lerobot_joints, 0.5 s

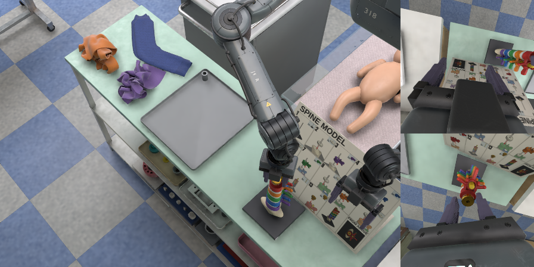R joints 78 12 -103 85 -73 -10 135, 450 -27 263, 0 0 -100, -47 88 0, 42. L joints -12 2 -8 126 -18 -97 26, 393 181 292, 29 0 -96, 0 -100 0, 94. Torso joints 671. Base. Camera 949 312 1504, -31 -42 -85, -73 68 -7
{"right_j1.pos": 77.6, "right_j2.pos": 11.8, "right_j3.pos": -103.1, "right_j4.pos": 84.7, "right_j5.pos": -73.3, "right_j6.pos": -10.5, "right_j7.pos": 134.5, "right_grip.pos": 44, "left_j1.pos": -12.2, "left_j2.pos": 1.6, "left_j3.pos": -7.6, "left_j4.pos": 126.1, "left_j5.pos": -18.3, "left_j6.pos": -97.3, "left_j7.pos": 25.6, "left_grip.pos": 100, "t1.pos": 671.1, "forward.pos": 0.0, "left.pos": 0.0, "turn_left.pos": 0.0}

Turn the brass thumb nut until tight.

{"right_j1.pos": 82.7, "right_j2.pos": 13.2, "right_j3.pos": -105.9, "right_j4.pos": 89.6, "right_j5.pos": -72.4, "right_j6.pos": -6.8, "right_j7.pos": 138.1, "right_grip.pos": 44, "left_j1.pos": -12.1, "left_j2.pos": 1.6, "left_j3.pos": -7.7, "left_j4.pos": 126.1, "left_j5.pos": -18.3, "left_j6.pos": -97.3, "left_j7.pos": 25.7, "left_grip.pos": 100, "t1.pos": 671.1, "forward.pos": -0.2, "left.pos": -0.1, "turn_left.pos": 0.0}
